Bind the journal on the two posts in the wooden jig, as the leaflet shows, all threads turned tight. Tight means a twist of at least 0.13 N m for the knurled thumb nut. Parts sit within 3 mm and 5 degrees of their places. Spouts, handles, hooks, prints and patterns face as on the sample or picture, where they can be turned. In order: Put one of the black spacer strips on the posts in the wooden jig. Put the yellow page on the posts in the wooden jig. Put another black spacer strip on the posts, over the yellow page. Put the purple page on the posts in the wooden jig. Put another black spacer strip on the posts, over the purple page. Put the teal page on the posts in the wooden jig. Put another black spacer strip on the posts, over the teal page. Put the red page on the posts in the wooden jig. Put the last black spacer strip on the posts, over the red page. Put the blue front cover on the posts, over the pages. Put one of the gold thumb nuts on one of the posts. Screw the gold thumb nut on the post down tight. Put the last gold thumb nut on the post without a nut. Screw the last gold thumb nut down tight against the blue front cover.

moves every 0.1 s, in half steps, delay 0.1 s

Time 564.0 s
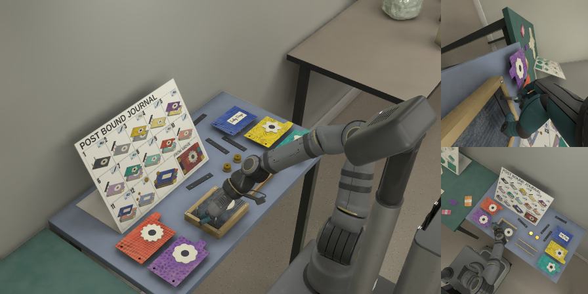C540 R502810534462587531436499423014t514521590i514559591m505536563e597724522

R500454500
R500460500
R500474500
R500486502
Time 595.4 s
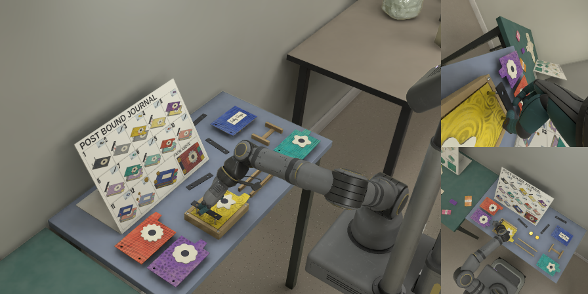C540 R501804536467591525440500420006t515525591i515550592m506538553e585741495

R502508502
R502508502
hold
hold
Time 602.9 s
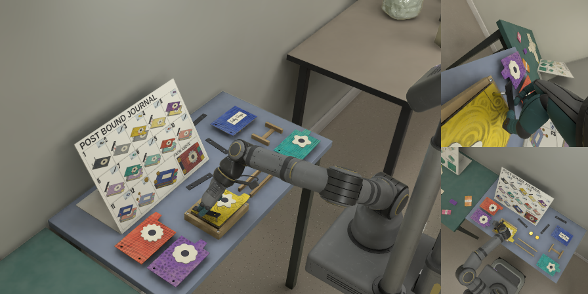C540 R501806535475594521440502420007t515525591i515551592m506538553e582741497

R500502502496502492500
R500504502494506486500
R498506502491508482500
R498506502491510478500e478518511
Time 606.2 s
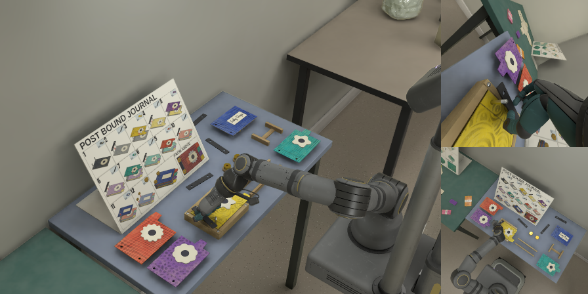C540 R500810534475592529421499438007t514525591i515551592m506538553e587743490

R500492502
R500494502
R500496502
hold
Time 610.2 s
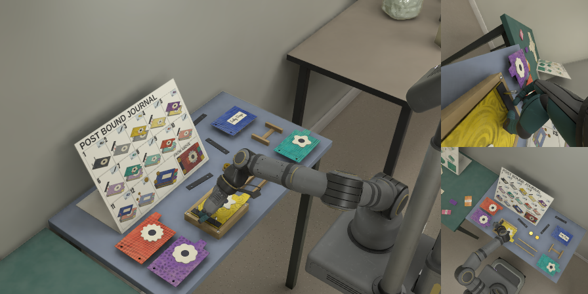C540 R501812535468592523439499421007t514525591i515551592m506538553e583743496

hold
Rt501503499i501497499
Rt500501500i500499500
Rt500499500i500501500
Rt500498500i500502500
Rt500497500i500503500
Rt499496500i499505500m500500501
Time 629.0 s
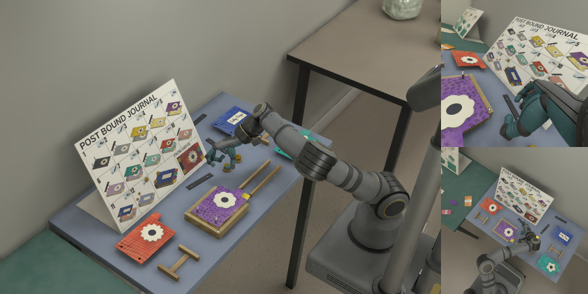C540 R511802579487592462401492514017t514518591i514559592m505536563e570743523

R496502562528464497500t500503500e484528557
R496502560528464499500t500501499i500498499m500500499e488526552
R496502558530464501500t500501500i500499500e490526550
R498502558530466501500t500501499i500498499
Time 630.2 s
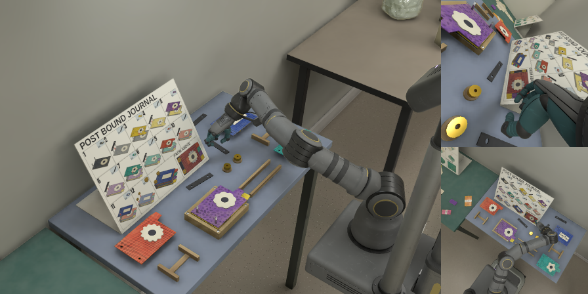C540 R509805611490599512413497450014t514521590i514558591m505536562e567756549

R502522556531470517500e503526538
R502528556529470519500e505530536
R502536548525474517500
R501542538518482513500
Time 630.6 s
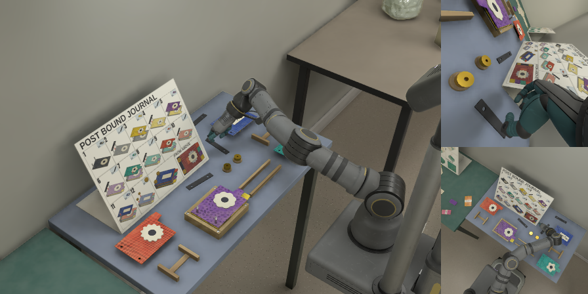C540 R509809622476594526425499434014t514521591i514558591m505536562e568760556

R501538524510490508500
R500522512
hold
hold
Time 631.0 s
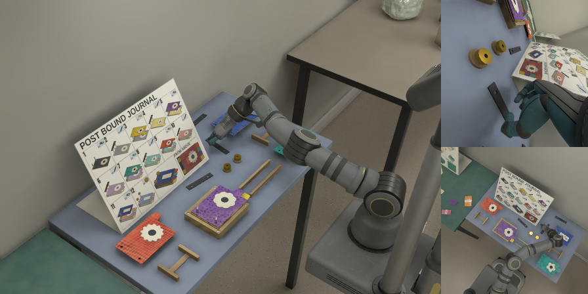C540 R509815626470591530429500429014t514521591i514558591m505536562e568764560

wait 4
R502498498
hold
hold
hold
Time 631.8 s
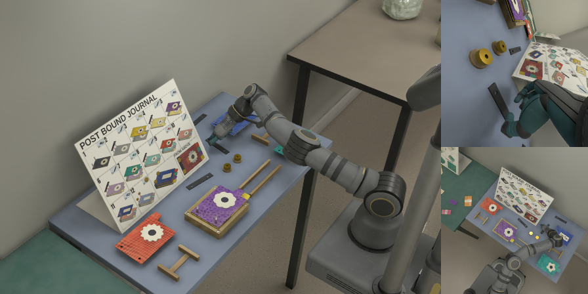C540 R509815625470591530429500430014t514521591i514558591m505536562e568764560

R500510502
R500520502
R500524500
R500518500
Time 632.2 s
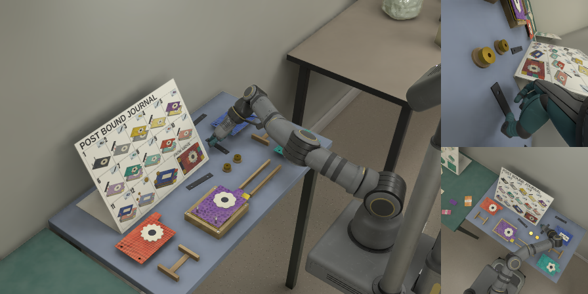C540 R509816625470591530429500430014t514521591i514558591m505536562e568764560

R502510500
hold
hold
Rt500503500i500498500
R500500500t501505500i501495500
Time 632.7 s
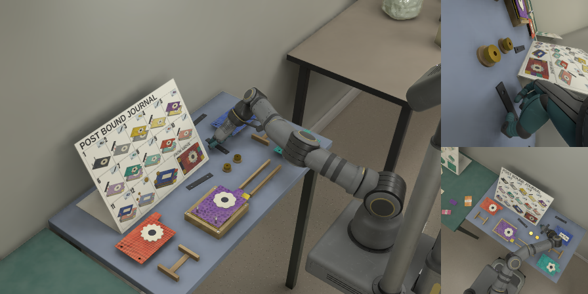C540 R509819625470591530429500430014t514521591i514558591m505536562e568765560

hold
Ri500495500
Ri500496500
Rt500501500i500496500
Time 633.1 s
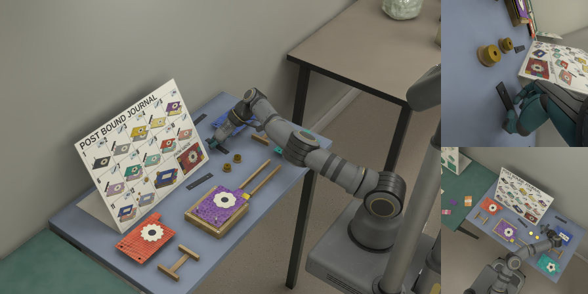C540 R509819625470591530429500430007t515525591i515553591m505536562e568765560

Rt500502500i501495500
Rt500499500i500499500
Rt500502498i500498498m500500499
Rt501504497i501496497m500500497
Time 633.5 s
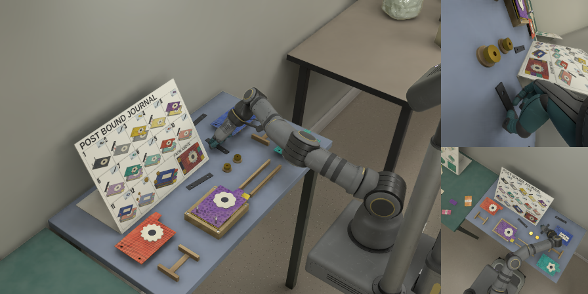C540 R509819625470591530429500430005t515525591i515550592m505536562e568765560

Rt501505497i501495497
Rt501506498i501494498m500500497
Rm500500497
Rt500507498
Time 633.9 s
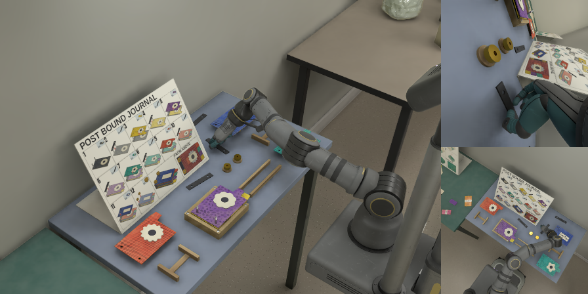C540 R509819625470591530429500430005t515525590i515550592m505536559e568765560

Rt500507497i501494497m500500497
R500492502
R500486502
Rm500500498
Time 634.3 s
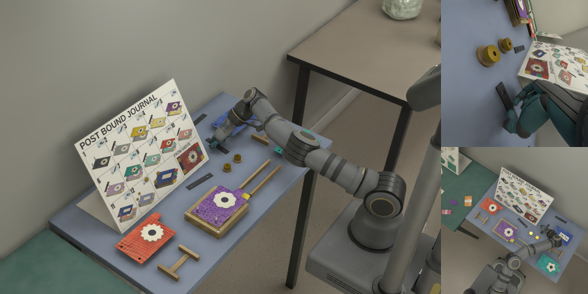C540 R509819625470591530429500430005t515526591i515550592m505537556e568765560

R502492500
hold
Rm500501498
hold
R500496500
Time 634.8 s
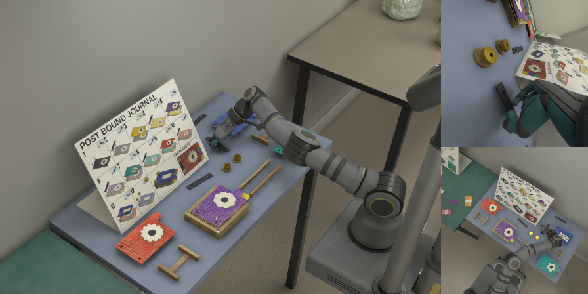C540 R509817625470591530429500430006t515526591i515550592m505537553e568764560

R502480494t500506498
R504460486500498500500
R509444460t501505498i501495497e489464458
R516438433498496500500e486454428
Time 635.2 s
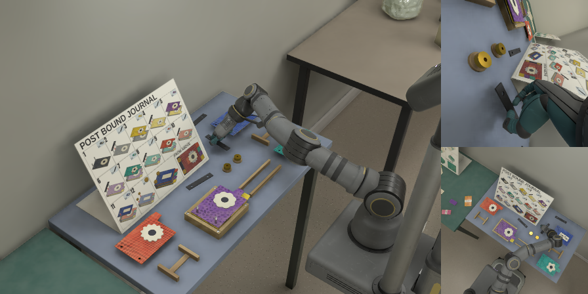C540 R509814624470591530429500429006t514525591i515550592m505538553e568763559

R517442405498496500500
R516452387498494498500
R512464378498494498500i501496498
R508474372498492498500e508456384
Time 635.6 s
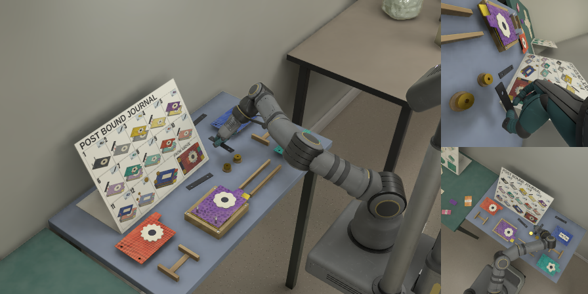C540 R512804610469591529431500428006t515525591i515550591m505538553e566753544

R504480370498492498500e514464387
R500486370e522470389
R494490370498494498500e528474395
R488494372498494496500e535480403
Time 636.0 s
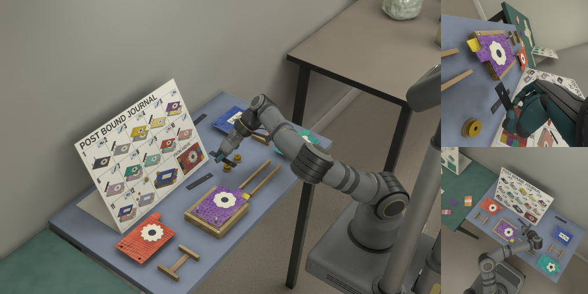C540 R513800587469591527434500425006t515525591i515550592m505538553e568746523

R482496373498492496500e537488409
R478498373498492498500e539494415
R472500375498492498500e539498421
R468502377e540502429
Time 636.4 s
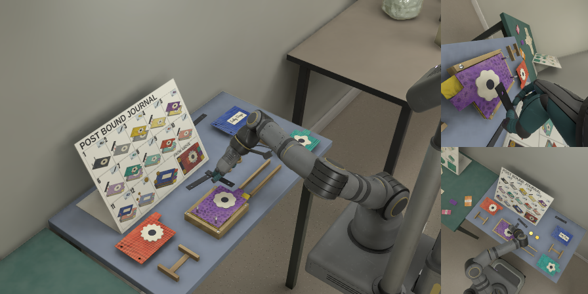C540 R510799561469592525437500422006t515525591i515550592m505538553e575744507

R464506385498494498500e534508439
R464510395e528512449
R469516419498496500500
R476518443
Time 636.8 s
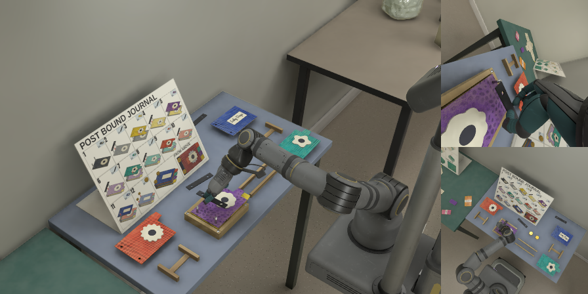C540 R504801541469592524440500420006t515525591i515550592m505538553e581745495

R485512468
hold
hold
hold
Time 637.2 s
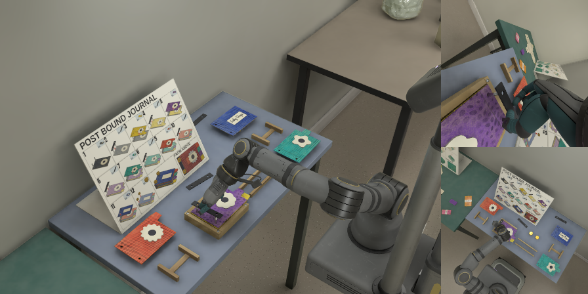C540 R501803535469592523440500420006t515525591i515550592m505538553e583746492

hold
hold
hold
R500500504
R500500506
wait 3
R502502502504502504500
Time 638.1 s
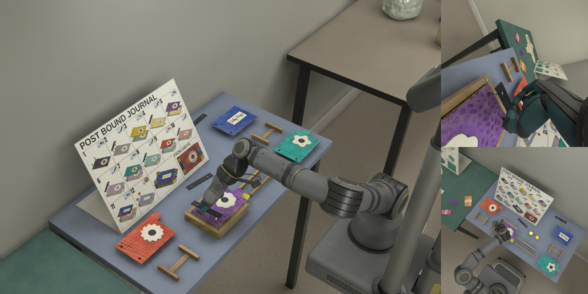C540 R501803536469592523440500420006t515525591i515550592m505538553e582746492

R502504502506504508500
R502506500
R500506500
R500508502
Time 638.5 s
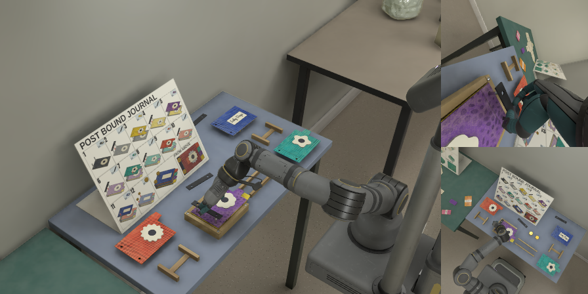C540 R501804536466591526439500421006t515525591i515550592m505538553e584746491

R500508502
R500508502
R500506502
R500504502
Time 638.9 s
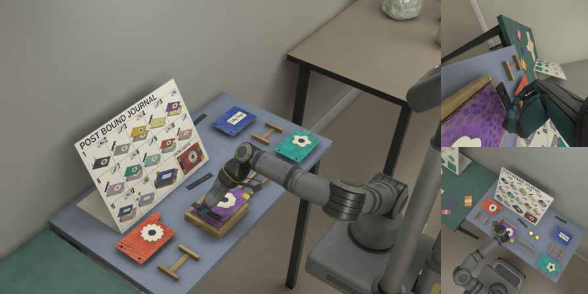C540 R501805536466590526439500421006t515525591i515550592m505538553e584747491

hold
hold
hold
R502506502
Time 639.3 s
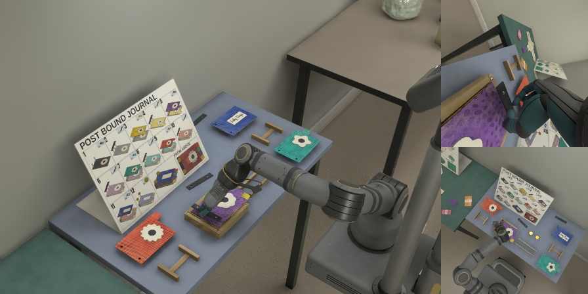C540 R501806536466590526439500421006t515526591i515550591m505538553e583747491

R502512502
R502518502500502500500
R500520502i500496499
R500518502t499502500
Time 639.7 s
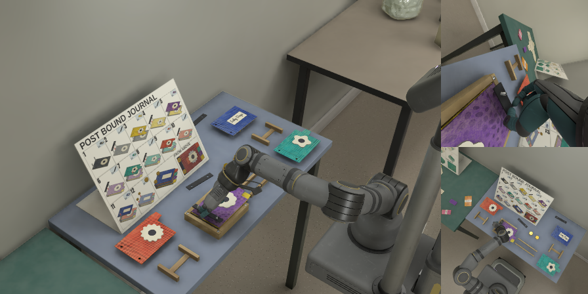C540 R501807535466590526439500421001t516529589i516547590m505538553e583747491

R500514504
Rt499502500i500498500
R500504502t500503499i500497499
hold
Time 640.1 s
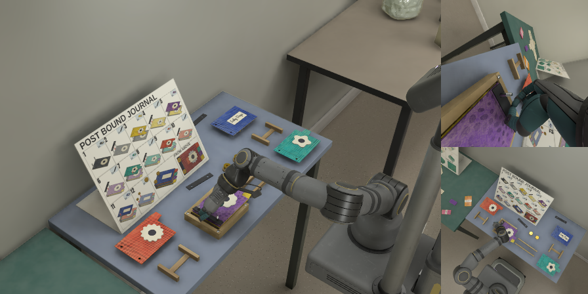C540 R501810536467590526438500421000t515531589i516545590m505537553e583748491

hold
Rt500502500i500498500
Rt500496502i499507502m500499507
Rt499490503i498512501
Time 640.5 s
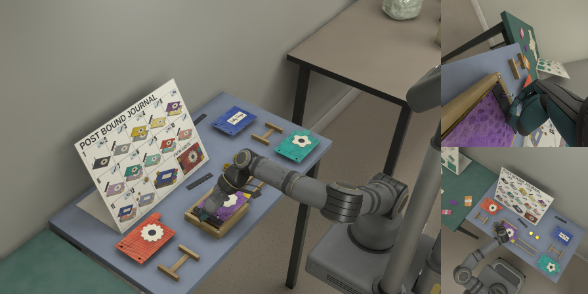C540 R501811536467590526438500421000t515533589i516543590m505537553e582748491

Rt499488501i498514501
hold
Rt500493500m500500503
Rt500497500m500500503
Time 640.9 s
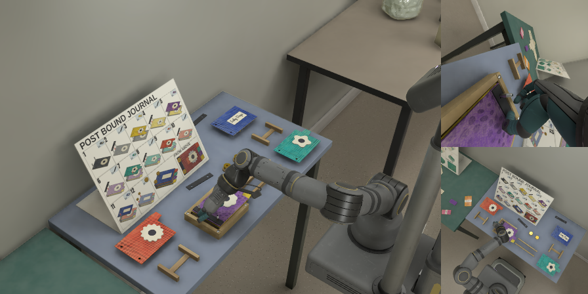C540 R501811536467590526438500421011t514523590i514557591m505536559e582748491

R502496502t500499500
R502482502e502500498
R502464502e506494498
R500450502e510488500
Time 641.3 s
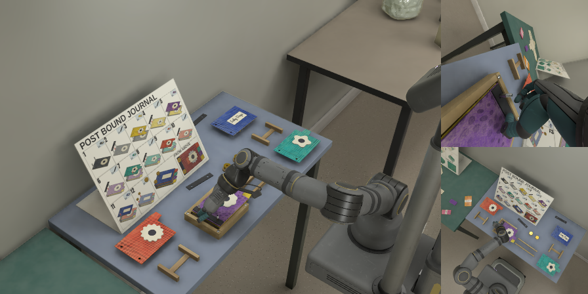C540 R501810536466590526438500421015t514520590i514558592m505536562e583748490

R500446502e512482502
R500460502e508488502
hold
hold
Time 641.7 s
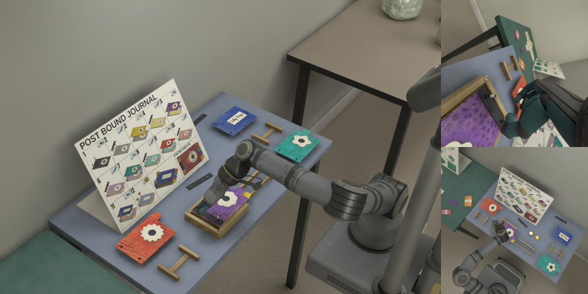C540 R501802535466590526438500421015t514520590i514558592m505536562e584746490

hold
hold
Rt500496504i499507503m500501504
Rt500482511i499524506m499510520
Rt500466510i502541502m498539534
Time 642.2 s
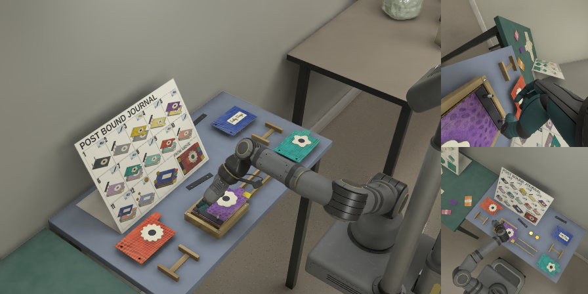C540 R501801536466590526438500421019t514518592i513562594m505537565e584746490

Rt499458498i504540496m498566525
Rt498465489i503526493m499565508
Ri503514494
Rt500492493
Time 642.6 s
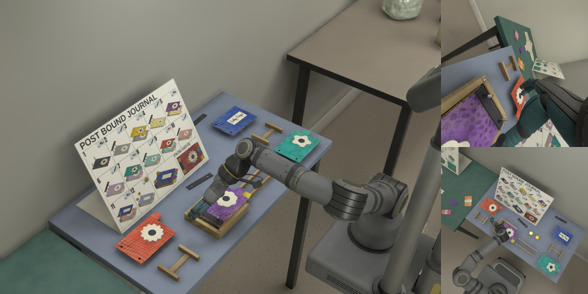C540 R501801536466590526438500421081t513474594i516605592m503602595e584746490

Rt501497496
R504498506t501502501i501497502m500496503
R517496519498502498500t500504503i500494504m500494504
R531494537494506494500t500504504i500495504m500494504
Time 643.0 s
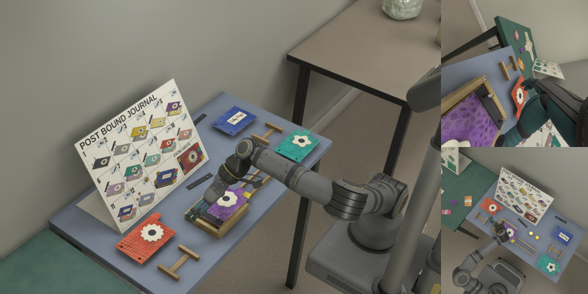C540 R501801536467590526438500421081t513469590i518609591m503610592e585746490

R544492553488514488500t500503503i500496503m500495504
R550494562481522483500t500502502i500496503e487486528
R552494568477528481500e483488533
R554496568475530479500t500502502e481488537
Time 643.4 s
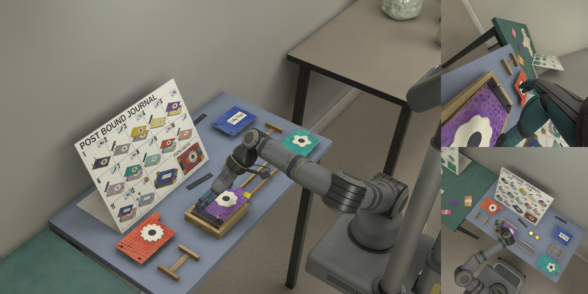C540 R509800545476594522431499427081t513474594i518602596m503603598e584743494

R554496568473530479500t499500500i500501500m500499501e481486543
R554498566473530481500t500503502i500498501m500498501e479488545
R552498566471532483500t500501500i500501500m500499500e482490547
R552500564471532485500t500503501i500498501m500499500e482490549
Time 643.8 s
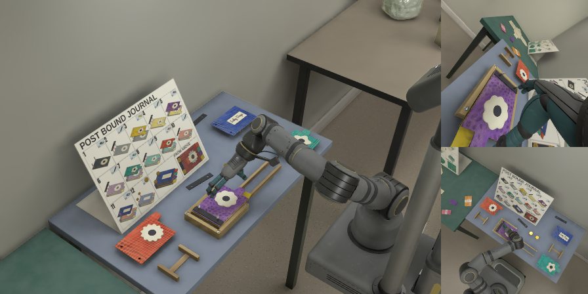C540 R519800556490599509419498442081t513476596i518601597m503601599e580741501

R554500566472532487500t500501500i500501500m500501499e482492553
R554500564472532487500
R554500566472532489500t500499500
R552500564472534491500
